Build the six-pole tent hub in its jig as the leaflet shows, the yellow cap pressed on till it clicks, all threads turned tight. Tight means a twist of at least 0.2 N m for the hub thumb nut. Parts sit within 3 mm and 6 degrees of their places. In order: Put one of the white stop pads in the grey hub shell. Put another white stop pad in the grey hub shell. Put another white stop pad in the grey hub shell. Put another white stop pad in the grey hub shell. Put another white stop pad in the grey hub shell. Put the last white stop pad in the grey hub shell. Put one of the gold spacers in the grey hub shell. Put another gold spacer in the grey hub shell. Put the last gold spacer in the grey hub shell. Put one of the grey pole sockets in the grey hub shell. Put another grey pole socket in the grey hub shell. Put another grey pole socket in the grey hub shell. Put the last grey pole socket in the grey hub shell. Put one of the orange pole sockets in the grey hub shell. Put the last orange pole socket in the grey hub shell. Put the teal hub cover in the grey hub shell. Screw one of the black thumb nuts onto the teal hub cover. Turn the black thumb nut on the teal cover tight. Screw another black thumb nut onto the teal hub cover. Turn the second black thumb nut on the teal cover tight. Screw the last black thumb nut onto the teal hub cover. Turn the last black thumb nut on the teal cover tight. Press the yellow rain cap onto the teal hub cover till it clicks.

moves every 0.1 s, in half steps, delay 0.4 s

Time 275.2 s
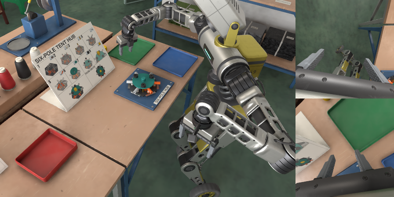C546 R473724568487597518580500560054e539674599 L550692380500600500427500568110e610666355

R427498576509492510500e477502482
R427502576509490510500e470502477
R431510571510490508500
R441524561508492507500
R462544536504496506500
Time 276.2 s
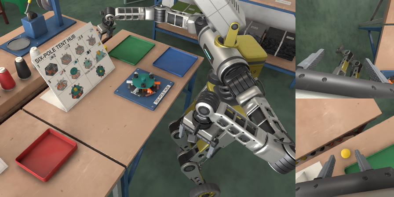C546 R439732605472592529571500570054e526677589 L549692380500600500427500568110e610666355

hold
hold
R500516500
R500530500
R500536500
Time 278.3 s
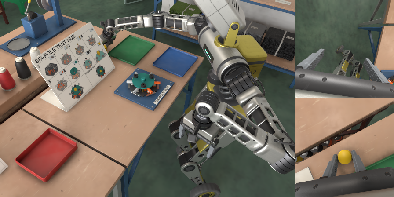C546 R439742605471591529571500570037e526682587 L549692380500600500427500568110e610666355

R523422468
R539454445500496500500
R556486423500494500500
R563502413501492498500
R563502411499492497500
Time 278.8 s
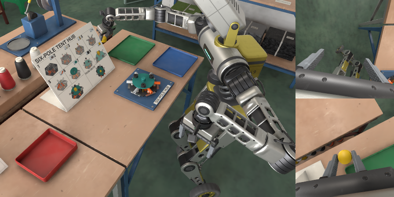C546 R441723601471591529570500571037e529674592 L550692380500600500427500568110e610666355

R564502409499492497500
R566504410498492499500
R565504412498494499500
R563504411499494497500
R564504409499492497500
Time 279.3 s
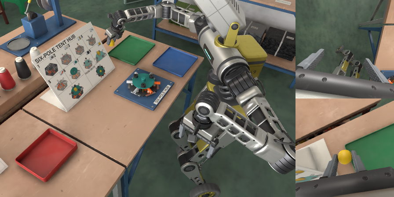C546 R457720579468591528565500576037e538673599 L549692380500600500427500568110e610666355

R564504409499492497500e482504486
R563502411498492499500
R561502410498494499500
R564502409501494498500
R564502409501492498500
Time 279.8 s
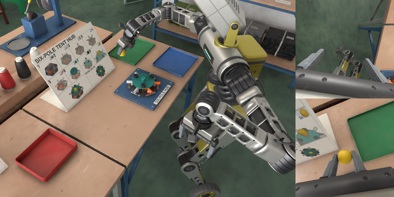C546 R475721555467591525560500580037e537675598 L550691380500600500427500568110e610666355

R563502411498492499500e452514448
R563502413498492499500e446496442
R556506419501494498500e442484440
R548512433501494498500e451484440
R530520456e469486464
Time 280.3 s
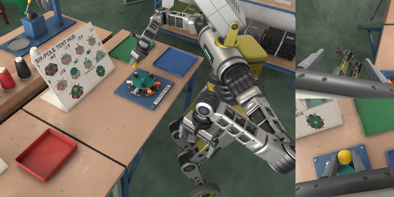C546 R492721531465591522554500584037e526679588 L550692380500600500427500568110e610666355

R514524482e487488484
R504516495e496492494
hold
hold
hold
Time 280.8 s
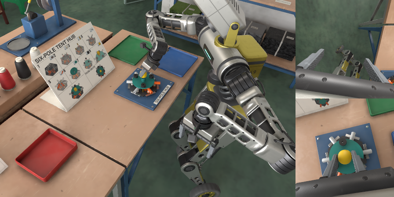C546 R503725516465591521551499586037e516676576 L549691380500600500427500568110e610666355

R500504500
R501510498498500499500e499494502
R501514498e499490504
R500514500e499492502
R500514500e499498502
R500516500
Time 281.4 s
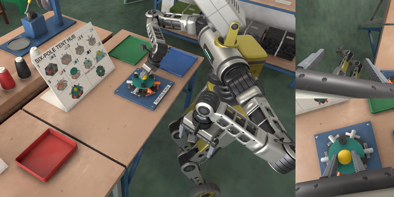C546 R503726516465591521551500586037e516675576 L550692380500600500427500568110e610666355

R500514500
R500512500
hold
hold
hold
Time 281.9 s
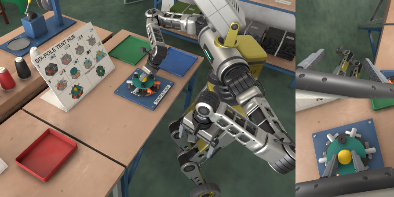C546 R503730516465591520551500586037e516675576 L550692380500600500427500568110e610666355

R500506500
R500510500
R502514501
R502518501
hold
hold
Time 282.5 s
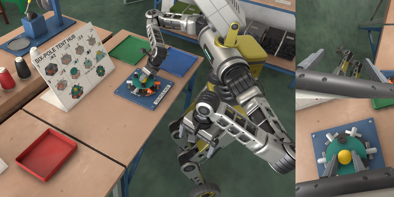C546 R503731516464591521551500586037e516675576 L550691380500600500427500568110e610666355

hold
R501510498
R501506498
R501500498
R501496498
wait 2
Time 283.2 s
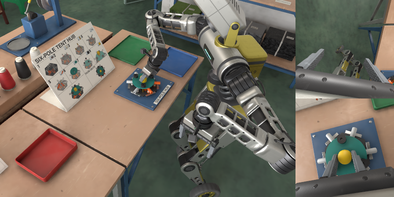C546 R503732516464591521551500586037e516676576 L550692380500600500427500568110e610666355

hold
R501498498
R500500500500500500514
R500502500
R502502501
hold
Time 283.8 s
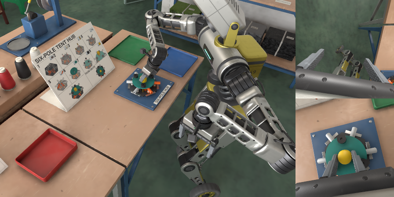C546 R503732516465591521551500586037e516676576 L549691380500600500427500568110e610666355

R500498500
R500480500
R499460502
R502442512e502462512
R501432524e509440525
R502442550e532446554
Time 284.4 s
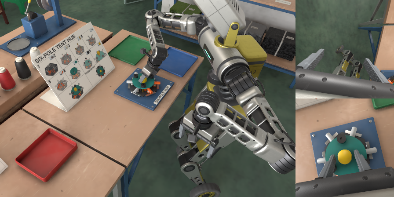C546 R503731516465591520551500586051e516675576 L550692380500600500427500568110e610666355

R505460575e560468577
R505468586
R505470586500500500529
R505474579
R502476572
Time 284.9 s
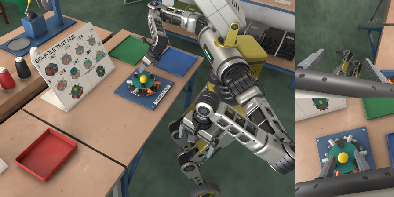C546 R504716524465591520550500586051e523664587 L550692380500600500427500568110e610666355

R500482554
R500488532
R500494515
hold
hold
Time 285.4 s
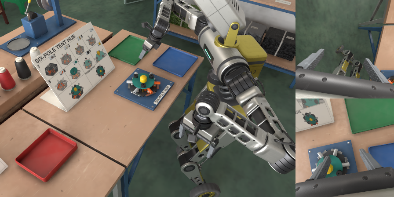C546 R504708546465592520550501586080e545662604 L550691380500600500427500568110e610666355

hold
hold
hold
hold
hold
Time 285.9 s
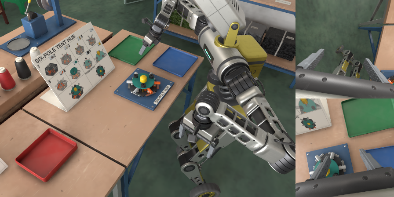C546 R505707548465591520550500586080e547662605 L550692380500600500427500568110e610666355

hold
hold
hold
hold
hold
